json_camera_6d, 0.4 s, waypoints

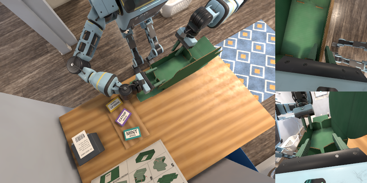R 119 -91 692, 86 -46 21, 50 82 -27, 73. L 225 -239 740, -33 47 82, -49 -82 28, 26. Base. Camera 1581, -8 -26 -96
{"right": {"position": [0.119, -0.091, 0.692], "rotation": [0.050, -0.343, -0.938, 0.503, 0.820, -0.273], "gripper": 0.073}, "left": {"position": [0.225, -0.239, 0.740], "rotation": [-0.806, 0.315, -0.501, -0.494, -0.824, 0.277], "gripper": 0.026}, "base": [0.000, 0.000, 0.000]}

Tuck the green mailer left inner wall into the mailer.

{"right": {"position": [0.119, -0.087, 0.699], "rotation": [0.073, -0.333, -0.940, 0.501, 0.827, -0.254], "gripper": 0.076}, "left": {"position": [0.251, -0.301, 0.703], "rotation": [-0.906, 0.062, -0.419, -0.253, -0.872, 0.418], "gripper": 0.023}, "base": [0.000, 0.000, -0.001]}
